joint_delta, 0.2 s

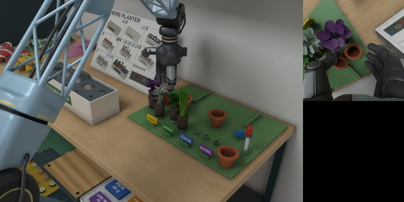R joints 12 45 7 79 -5 55 -28, 851 -103 92, 3 1 -100, 92 40 3, 77, tips 0 -51 176, 30 49 178, 0 49 178, -30 49 178. Torso joints 504. Base. Camera -190 -374 662, 81 27 -51, 31 -95 0

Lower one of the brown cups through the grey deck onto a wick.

R501511499502499488499501t500500500i500500500m500500500r500500500 B500500500
